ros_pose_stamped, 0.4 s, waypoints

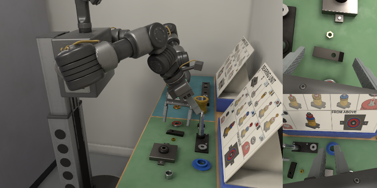R 550 -400 244, 54 8 -84, 14 -99 0, 19. L 486 -158 62, -14 -46 -88, -96 28 0, 101. Base. Camera 474 -1168 608, -13 92 -37, 99 13 -4
right_pose: {position: {x: 0.5499, y: -0.3997, z: 0.2439}, orientation: {x: -0.957, y: -0.066, z: -0.283, w: 0.020}}
right_gripper: {position: 0.0185}
left_pose: {position: {x: 0.4863, y: -0.1577, z: 0.0615}, orientation: {x: 0.582, y: -0.775, z: 0.147, w: 0.198}}
left_gripper: {position: 0.1006}
base: {forward: 0.0000, left: 0.0000, turn_left: 0.000}

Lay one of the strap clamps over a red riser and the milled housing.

right_pose: {position: {x: 0.5499, y: -0.3995, z: 0.2439}, orientation: {x: -0.957, y: -0.066, z: -0.283, w: 0.020}}
left_pose: {position: {x: 0.4818, y: -0.1669, z: 0.0158}, orientation: {x: 0.579, y: -0.777, z: 0.147, w: 0.197}}
left_gripper: {position: 0.0936}
